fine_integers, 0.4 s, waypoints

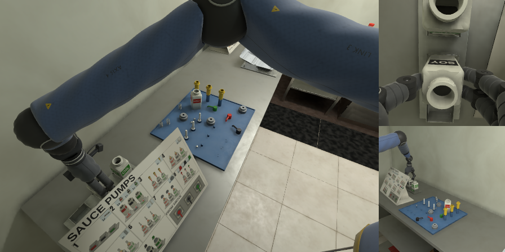R 905 92 101, -1 0 -100, -100 0 1, 50, tips 0 -36 176, 15 36 178, -15 36 178. Base. Camera 479 161 729, 35 -58 -74, -85 -52 1
90503,9175,10115,22149,-22183,-130,4959,0,-3606,17594,1517,3585,17774,-1517,3622,17768,0,0,0

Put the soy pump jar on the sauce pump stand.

90378,9092,8455,22171,-22228,-101,3435,0,-839,16709,1517,1296,17175,-1517,1332,17168,-2,0,2
